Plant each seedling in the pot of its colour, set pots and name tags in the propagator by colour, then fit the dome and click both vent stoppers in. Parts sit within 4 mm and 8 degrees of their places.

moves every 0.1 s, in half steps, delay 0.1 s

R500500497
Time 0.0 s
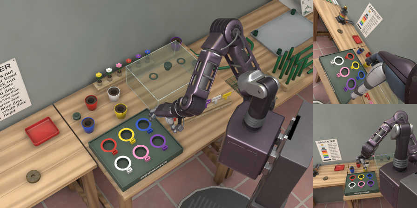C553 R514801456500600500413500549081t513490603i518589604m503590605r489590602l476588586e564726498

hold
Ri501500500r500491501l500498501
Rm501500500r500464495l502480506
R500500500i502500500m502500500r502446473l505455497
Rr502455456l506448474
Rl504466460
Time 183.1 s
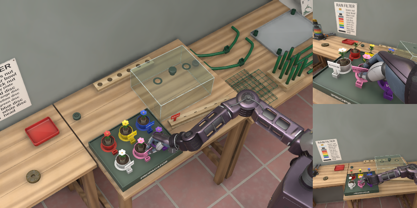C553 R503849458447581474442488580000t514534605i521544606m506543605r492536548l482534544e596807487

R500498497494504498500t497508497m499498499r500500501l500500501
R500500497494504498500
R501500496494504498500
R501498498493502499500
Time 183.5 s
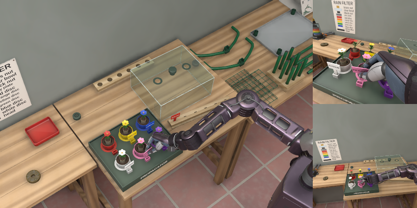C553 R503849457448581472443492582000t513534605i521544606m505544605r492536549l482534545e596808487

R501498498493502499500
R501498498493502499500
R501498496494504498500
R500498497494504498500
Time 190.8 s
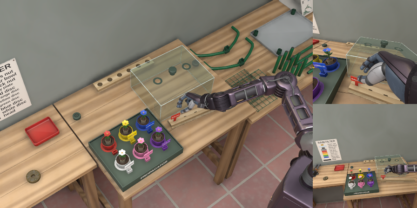C553 R538847510444581484460490591015t513525605i520553606m505553605r492534556l482533550e637807510

hold
hold
hold
R495522496
R489546494
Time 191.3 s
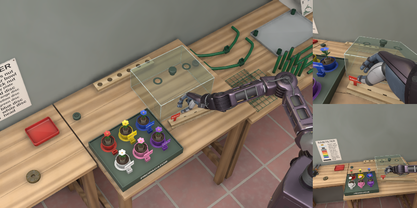C553 R538848510444581485461490591015t513525605i520553606m505553605r492534556l482533550e637808510

R481560493
R476552492
R481532493
hold
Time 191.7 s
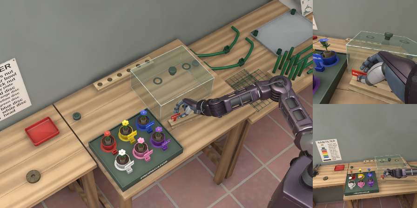C553 R534858509444581485461490591015t513525605i520553606m505553605r492534556l482533550e633813510

hold
hold
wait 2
Rt499507500i500494500m500495500
hold
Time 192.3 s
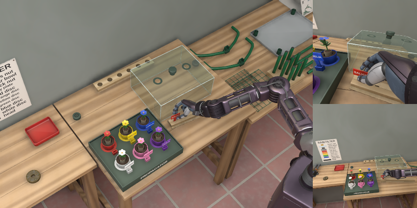C553 R534858509444581485461490591013t513526605i520552606m505552605r492534556l482533550e632813509

Ri500494500m500494500
Rt500507500i500494500m500494500
R500496497i500494500m500494500
R500482497t500503499i500496499m500498499
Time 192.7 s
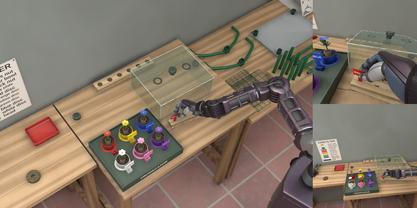C553 R534858509444581485461490591000t512533606i520545606m505546606r492534556l482533550e632813509

R500464497501500498500t501507497i499497498m500498498r500500499
R501448498t501512495i498496497m499496497r500500497l501500498
R501436498i499499498
R502416497t502513496i499496498m500494498
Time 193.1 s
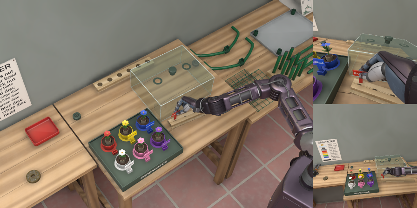C553 R534850509444582485461490591000t512534605i520544606m505545605r492534554l482533548e633809509

R501394496t502511496m500494498r500500498l500500498e506440495
R500382497i499493498r500500498
R498388496
R500412497r499500498l500500498
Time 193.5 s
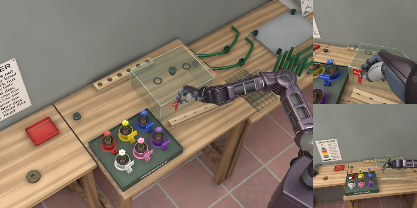C553 R534830509444582485461490591000t512534605i520544606m505545606r492534551l482533547e634798508

R500436497
R501466498i498495498r500500498
R500486497r500501498l500501498
hold
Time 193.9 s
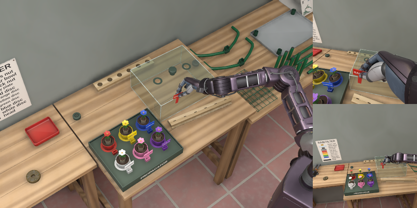C553 R534821509444582485461490591000t512534605i520544606m505545605r492534549l482533545e634794507

hold
hold
Rr500501499l500501499 B502497504
B509490517
B518480535
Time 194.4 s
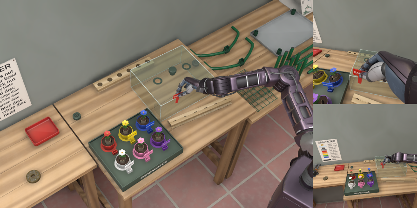C553 R533821508444582485460490591000t512534605i520544606m505545605r492535548l482535543e632794509

B527471552
B532465563
B534463566
B533465563
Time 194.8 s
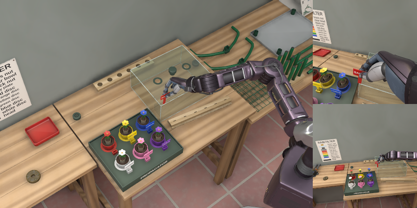C553 R514821507447582476447490584000t512534605i520544606m505545605r492536548l482535543e610794523

B527471552
B519479538
B509490519
hold
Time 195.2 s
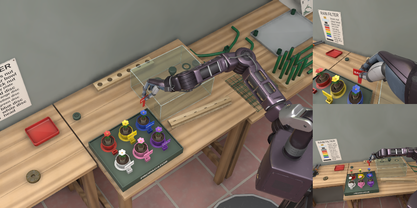C553 R497822503451582469436490576000t512534605i520544606m505545605r492536548l482535543e593794531

hold
hold
hold
hold
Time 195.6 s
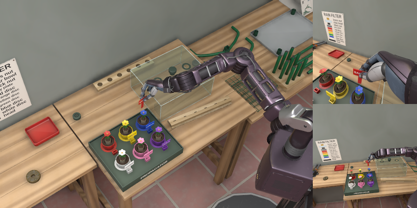C553 R497821502451582469436490576000t512534605i520544606m505545605r492536548l482535543e593794531

hold
hold
R489500481500502500500
R475502463500504500500
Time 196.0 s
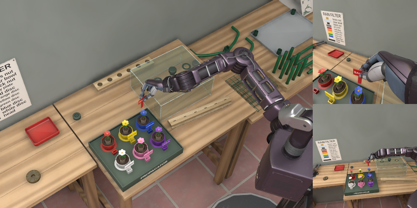C553 R497821503451582469436490576000t512534605i520544606m505545605r492536548l482535543e593794530

R455506435498506499500
R439510415498508499500
R427516398498510499500
R422524389498510499500
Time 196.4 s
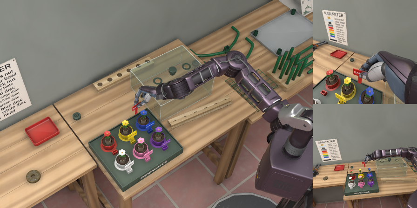C553 R488823490451582471439491579000t512534605i520544606m505545605r492536548l482535543e579794519

R422534389497510500500
R427548395496510499500
R444564419497508500500
R462574445500506500500
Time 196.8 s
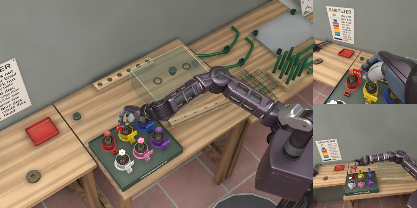C553 R473830470450582472444494583000t512534605i520544606m505545605r492536548l482535543e564799499

R481570473
R493556489500502500500
R500532497
hold
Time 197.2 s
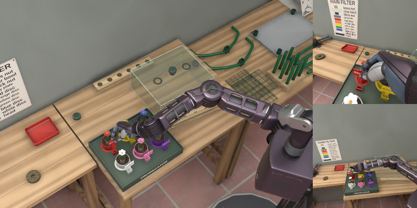C553 R469843465449582473446494584000t512534605i520544606m505545605r492536548l482535543e561805495

hold
hold
R504510498
R505522496
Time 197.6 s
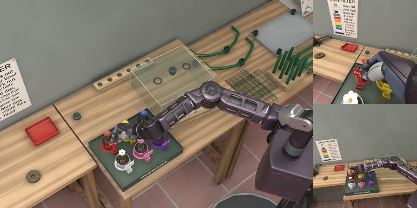C553 R469844465449582473446494584000t512534605i520544606m505545605r492536548l482535543e561805495

R505530496501500498500
R502528497
R502524497
R502520497
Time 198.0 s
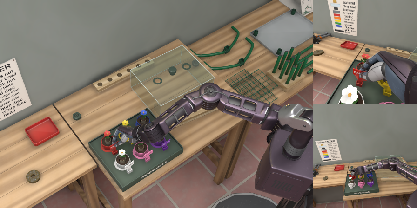C553 R470850465450582473446494584000t512534605i520544606m505545605r492536548l482535543e561808495

R501512498
R501504498
hold
hold
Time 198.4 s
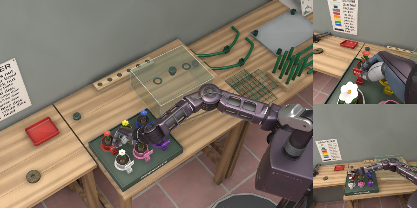C553 R470851465450582473446494584000t512534605i520544606m505545605r492536548l482535543e561809495

Rt500505498i500498499m500497498
Rt499500500i500500501m500499500
Rt500498500i500502500m500502500
Rt500496500i500504500m500505500
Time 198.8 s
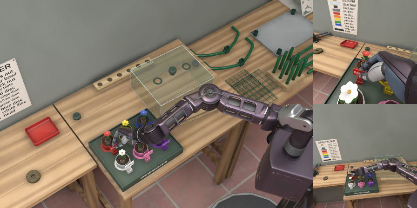C553 R470851465450582473446494584000t512533605i520545606m506545606r492536548l482535543e561809495

Rt500492499i501509499m500509499r500500501l500500501
Ri500508500m500507500r500499504l500500503
Rr500499503l500499503
Rt500498500r500498503l501498504
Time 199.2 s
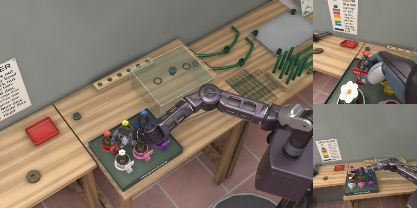C553 R470851465450582473446494584015t512526604i520553606m506553605r492535550l481535545e561809495

R506490499r500499504l500499503
R514478505i500499500l500500501
R521462509l500500501
R524448508r500500502l501499502
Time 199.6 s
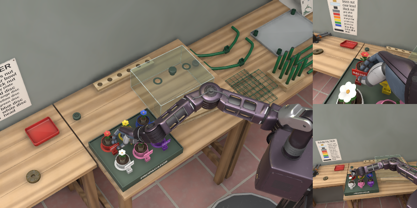C553 R472848466450582473446494584016t512525604i520553606m506553605r492534554l482534548e562807497

R530442500
R542442492e518452522
R551452486l500500501e521442519
R548466487e520442513
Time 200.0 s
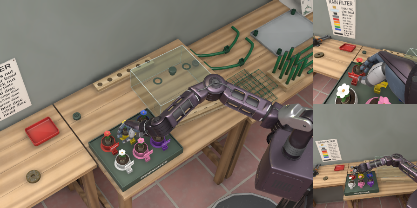C553 R479838465449582473446494584015t512525604i520553606m506553605r492533555l482533550e565798502

R535480491e515458507
R518492493
hold
hold
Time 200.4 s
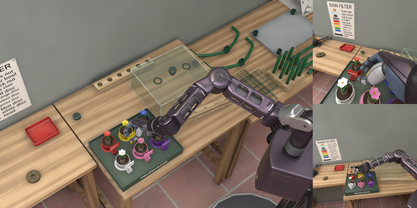C553 R483835464450582473446494584015t512525604i520553606m506553605r492533556l482533550e567793503

hold
R511496516504498498500t500494500i500507500m500506500
R521492539506494495500t500483500i500518500m500517500
R536486571510488490500
R547484592513482487500
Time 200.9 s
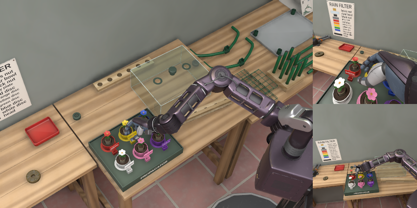C553 R486835469452584474444493583035t512516604i520563606m506563606r492533556l482533550e571791508

R557480612515478484500
R563480622516478482500
R563478625517478481500
R565480626517478481500
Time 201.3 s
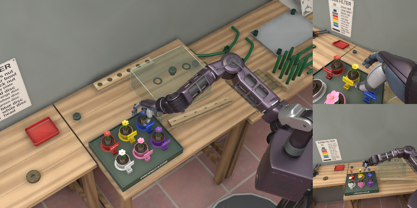C553 R497832491464591477432492573050t512508604i520570606m506570605r492533556l482533550e587789524

R563480625519476482500e588494556
R565480626519476482500
R563478625519476482500
R563478625517476481500
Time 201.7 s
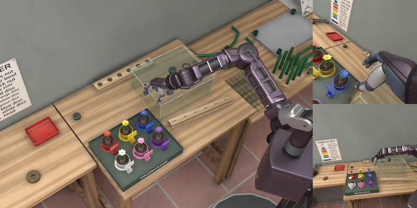C553 R509828516478596484421493561050t512508604i520571606m506570605r492533556l482533550e603789534

R561480623517476481500
R563480622519478482500
R559482616518478483500
R555486603517480485500
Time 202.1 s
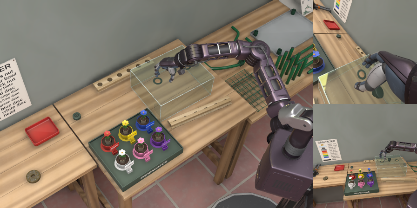C553 R521824540492599493412496548050t512508604i520571606m506570605r492533556l482533550e613792539

R541496577513484487500e521502506
R526504551510490490500
R513506523
hold
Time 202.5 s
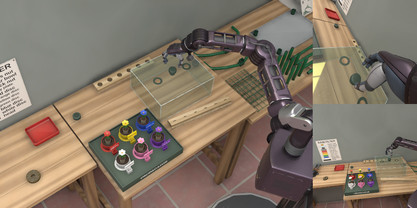C553 R528824555500600500408500539050t512508604i520571606m506570605r492533556l482533550e616792539

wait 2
R500498497
hold
R500512497
R500536497
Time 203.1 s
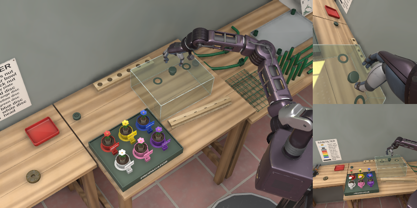C553 R529824555500600500408500539050t512508604i520571606m506570605r492533556l482533550e616793540

R500556497
R501562498
R501550498
hold
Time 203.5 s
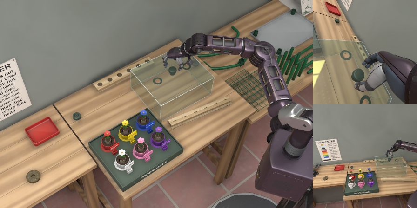C553 R529835555500600500408500539050t512508604i520571606m506570605r492533556l482533550e617797541

R500506497
hold
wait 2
Rt501507501i500496500m500495500
hold
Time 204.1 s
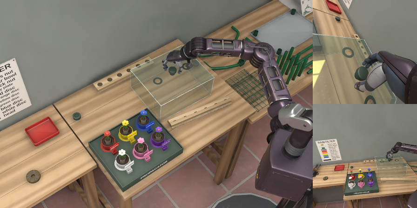C553 R528837555500600500408500539050t512508604i520570606m506570605r492533556l482533550e617797541

Rt500506500i500496500m500495500
Rt500505500i500495500m500495500
Rt500505500i500494500m500495500
Rt500504500i500494500m500495500
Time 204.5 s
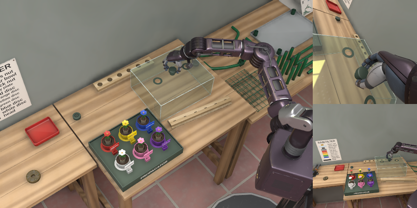C553 R528837555500600500408500539036t513516605i520565606m506564605r492533556l482533550e617797541

Rt500499500i500494500m500495500
Rm500497500
Rt500507499i499497499m500498499
Rt501515497i499496499m500497499r500500498l500500498
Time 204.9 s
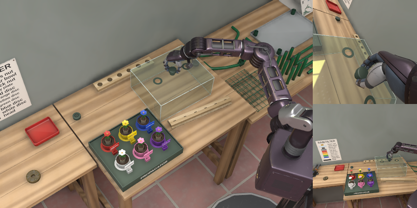C553 R528837555500600500408500539032t513515605i520559606m505559606r492533556l482533550e617797541

R502496497t501520495i499494498m500495498l501500498
R501480498t501517496r500500497
R500454497t501516496i499491498m499492497l501500498
R496418489r500500498
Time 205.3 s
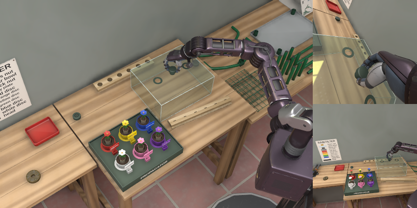C553 R528834556500600500408500539029t512519604i520560605m505560605r492533553l483533548e617796541

R493392477r500500498l500500498
R481374455502498501500e471442475
R471372432r500500498l500500498e463432466
R460384408502498501500e457422454
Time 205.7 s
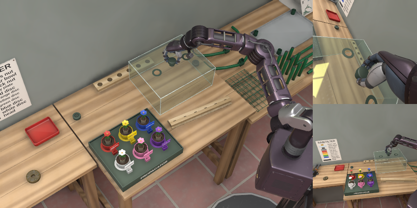C553 R525812549499600500408499539029t512519604i520560605m505560605r492533551l482533546e612786536

R452404389500498503500r500500498l500500498e453422446
R446428377e451428439
R442446369502498504500e446442438
R440460365r500501499l500501499e442454435
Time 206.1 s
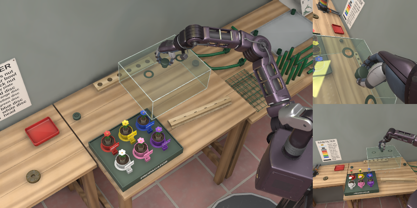C553 R515797527498600501407498538029t512519604i520560605m505560605r492533549l482533544e602773525

R438468361502498504500e437462431
R438474361e435470424
R440480362502498504500e432482422
R439492360r499501499l500501499
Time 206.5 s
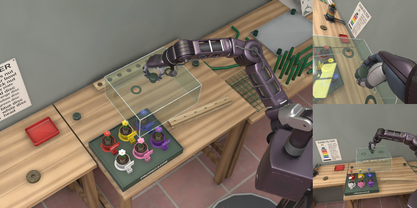C553 R503792501496600502407496537029t512519604i520560605m505560605r492534548l482534543e590766511

R441512364502498504500
R446544377499498504500
R454576396499498504500
R470604431500498503500
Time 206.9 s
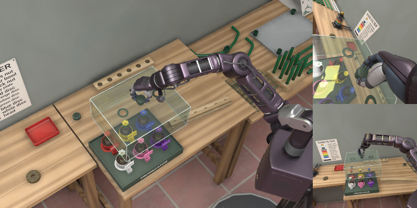C553 R492800477494600502407494536029t512519604i520560605m505560605r491535547l482535543e578768497

R485614461r500501499
R497598485
R502568494
R504536498
